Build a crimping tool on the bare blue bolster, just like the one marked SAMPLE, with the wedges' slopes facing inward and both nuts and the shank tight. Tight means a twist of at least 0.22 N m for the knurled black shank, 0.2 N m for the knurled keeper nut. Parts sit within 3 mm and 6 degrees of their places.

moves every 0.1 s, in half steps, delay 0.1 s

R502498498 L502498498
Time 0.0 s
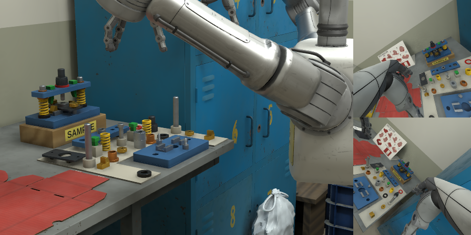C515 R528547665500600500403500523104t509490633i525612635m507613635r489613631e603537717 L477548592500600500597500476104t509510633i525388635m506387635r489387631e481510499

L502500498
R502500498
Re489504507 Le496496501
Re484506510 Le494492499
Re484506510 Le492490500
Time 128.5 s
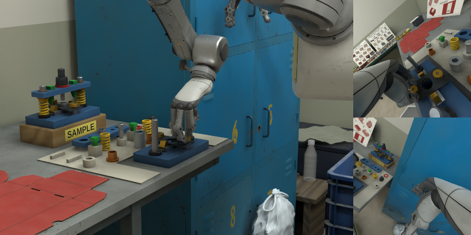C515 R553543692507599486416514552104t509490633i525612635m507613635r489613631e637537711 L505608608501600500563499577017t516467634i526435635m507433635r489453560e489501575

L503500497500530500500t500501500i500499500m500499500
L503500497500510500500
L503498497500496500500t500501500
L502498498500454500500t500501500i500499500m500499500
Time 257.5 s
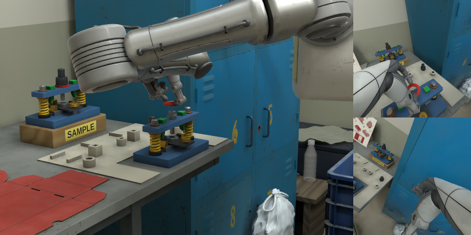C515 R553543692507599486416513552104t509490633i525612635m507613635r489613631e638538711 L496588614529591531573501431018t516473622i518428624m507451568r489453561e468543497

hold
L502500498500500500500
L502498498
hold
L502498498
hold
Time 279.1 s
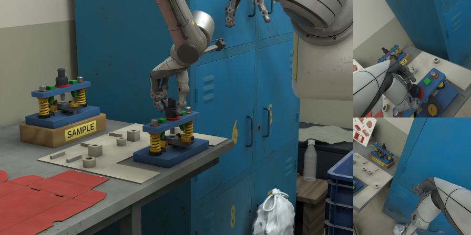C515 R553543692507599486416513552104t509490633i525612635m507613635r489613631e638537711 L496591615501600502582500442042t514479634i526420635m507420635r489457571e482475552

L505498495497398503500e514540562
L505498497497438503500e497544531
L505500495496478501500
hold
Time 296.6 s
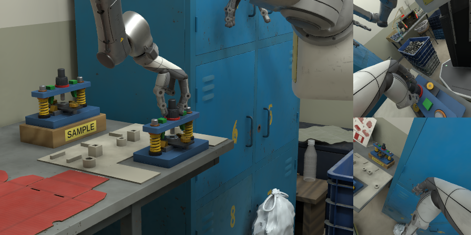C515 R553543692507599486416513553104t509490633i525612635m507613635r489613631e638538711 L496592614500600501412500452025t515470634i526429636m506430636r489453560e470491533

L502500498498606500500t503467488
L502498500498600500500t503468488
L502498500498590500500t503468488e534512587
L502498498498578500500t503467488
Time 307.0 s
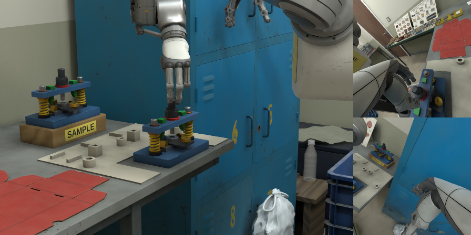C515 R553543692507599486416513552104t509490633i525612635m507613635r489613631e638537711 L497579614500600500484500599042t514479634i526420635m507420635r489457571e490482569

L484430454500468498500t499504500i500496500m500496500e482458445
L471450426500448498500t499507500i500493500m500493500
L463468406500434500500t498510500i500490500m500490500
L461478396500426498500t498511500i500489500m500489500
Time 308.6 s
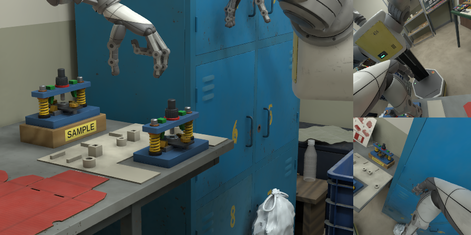C515 R553543692507599486416513552104t509490633i525612635m507613635r489613631e638538711 L477558567500600500402500518079t511497634i526402636m507401635r489457571e478469505

hold
hold
hold
hold
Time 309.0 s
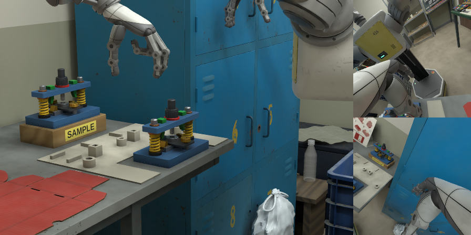C515 R553543692507599486416513552104t509490633i525612635m507613635r489613631e638538711 L477558567500600500402500518079t511497634i526402636m507401635r489457571e478469505

hold
hold
hold
hold
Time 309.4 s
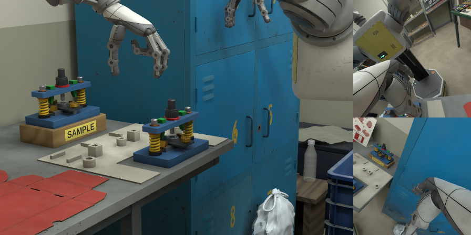C515 R553543692507599486416513552104t509490633i525612635m507613635r489613631e638538711 L477558567500600500402500518079t511497634i526402636m507401635r489457571e478469505

done
